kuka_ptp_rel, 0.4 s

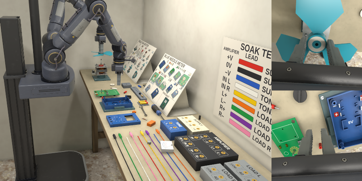R joints -4 40 6 110 -38 40 52, 433 -148 115, 0 0 -100, -21 -98 0, 16. L joints 22 17 12 108 -29 55 8, 408 321 214, -1 0 -100, 4 -100 0, 39. Torso joints 575. Base. Camera 44 -1730 646, 28 90 -34, 96 -29 3

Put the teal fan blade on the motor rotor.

R: PTP_REL {A1 -0.01, A2 -0.03, A3 -0.01, A4 0.06, A5 -0.02, A6 -0.03, A7 0.02}
L: PTP_REL {A1 0.44, A2 3.44, A3 -1.40, A4 1.66, A5 -2.15, A6 -5.26, A7 1.20}
L: GRIP(29.0)
